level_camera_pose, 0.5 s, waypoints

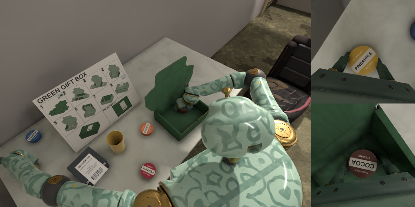R 154 913 684, -10 95 30, 95 0 31, 86. L -628 917 305, -31 94 12, 36 0 93, 72. Base. Camera 1835, -1 79 62, 100 1 0
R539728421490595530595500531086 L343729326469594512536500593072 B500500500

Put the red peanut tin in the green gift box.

R537711418487595528594502535086 L343729326469594512536500593062
